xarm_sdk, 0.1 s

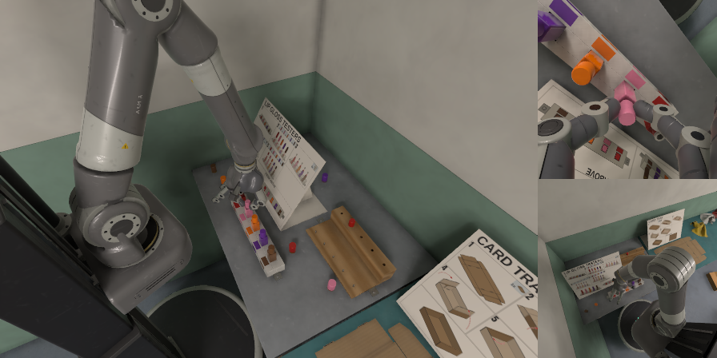R 401 11 100, -2 7 -100, -38 92 7, 13, tips 0 -20 175, 30 106 172, 0 16 177, -30 109 170. Base. Camera 47 -483 831, 47 51 -72, 71 -70 -3
arm.set_servo_cartesian([401.3, 10.7, 99.8, 176.2, 0.6, -157.5])
arm.set_gripper_position(71)
arm.move_thumb(0.0, -19.7, 175.1)
arm.move_index(30.3, 106.0, 171.6)
arm.move_middle(0.0, 16.2, 177.5)
arm.move_ring(-30.3, 109.0, 169.7)
base.move(0.0, 0.0, 0.0)

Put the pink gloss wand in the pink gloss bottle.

arm.set_servo_cartesian([401.4, 10.7, 98.9, 176.2, 0.5, -163.5])
arm.set_gripper_position(1)
arm.move_thumb(0.0, -10.8, 172.2)
arm.move_index(30.3, 109.7, 169.1)
arm.move_middle(0.0, 2.2, 172.5)
arm.move_ring(-30.3, 109.4, 169.0)
